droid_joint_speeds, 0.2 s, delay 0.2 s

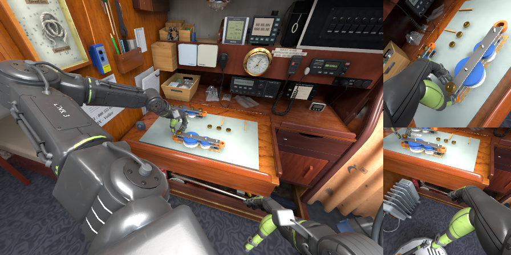R joints 24 -7 -44 120 -146 101 -144, 281 141 64, -42 30 -86, 73 67 -12, 96, tips 15 -12 123, 21 106 124, 4 106 125, -13 107 122, -28 104 102. L joints 52 120 -78 113 85 -28 21, 291 579 73, -1 0 -100, -95 -31 0, 31, tips 15 -24 125, 24 -70 125, 6 -69 125, -10 -41 65, -22 -40 59. Torso joints 347. Base. Head 59 38. Camera 64 78 527, 40 67 -62, 86 -51 0

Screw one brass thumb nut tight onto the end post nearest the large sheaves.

[0.00, 0.00, 0.00, 0.00, 0.00, 0.00, 0.00, 0.00, 0.000, 0.000, 0.000, 0.000, 0.000, 0.000, 0.000, 0.000, 0.000, 0.000, 0.000, 0.000, 0.000, 0.000, 0.000, 0.15, -0.27, 0.13, 0.28, -0.88, -1.32, 2.06, 0.70, 0.002, -0.017, 0.000, 0.000, 0.008, 0.000, 0.003, 0.010, 0.000, 0.000, 0.000, 0.000, -0.002, 0.005, 0.004, 0.000, 0.000, 0.000, 0.00, 0.00, 0.00]
